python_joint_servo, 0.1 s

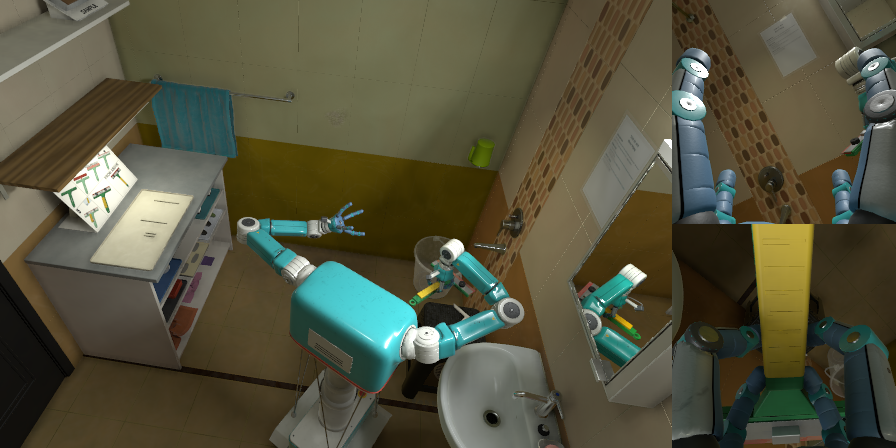R joints 88 57 -54 116 -74 104 -125, 377 -183 200, 1 0 -100, 90 43 1, 38, tips 0 -25 121, 25 0 122, 0 26 122, -25 0 121. L joints 12 88 -18 133 -124 -42 -46, 359 231 334, 32 -79 53, -95 -27 17, 126, tips 0 73 123, 73 0 123, 0 -73 123, -73 0 123. Torso joints 385. Base. Camera -822 -412 1541, 62 39 -68, 59 -81 7
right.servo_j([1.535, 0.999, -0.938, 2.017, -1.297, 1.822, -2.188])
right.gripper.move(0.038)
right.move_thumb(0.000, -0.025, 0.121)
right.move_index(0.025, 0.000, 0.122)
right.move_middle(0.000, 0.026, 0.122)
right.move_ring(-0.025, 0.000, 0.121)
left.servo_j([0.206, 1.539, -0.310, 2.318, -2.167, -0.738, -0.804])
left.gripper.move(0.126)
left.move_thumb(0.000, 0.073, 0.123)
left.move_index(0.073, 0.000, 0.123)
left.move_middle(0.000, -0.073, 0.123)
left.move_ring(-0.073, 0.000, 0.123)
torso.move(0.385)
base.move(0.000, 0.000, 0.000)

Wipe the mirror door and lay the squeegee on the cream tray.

right.servo_j([1.533, 0.993, -0.942, 2.000, -1.304, 1.823, -2.202])
right.gripper.move(0.023)
right.move_thumb(0.000, 0.003, 0.103)
right.move_index(-0.016, -0.007, 0.087)
right.move_middle(0.001, -0.008, 0.101)
right.move_ring(0.011, -0.009, 0.097)
left.servo_j([0.229, 1.526, -0.330, 2.306, -2.177, -0.727, -0.794])
left.move_thumb(0.000, 0.072, 0.123)
base.move(-0.008, 0.005, 0.096)
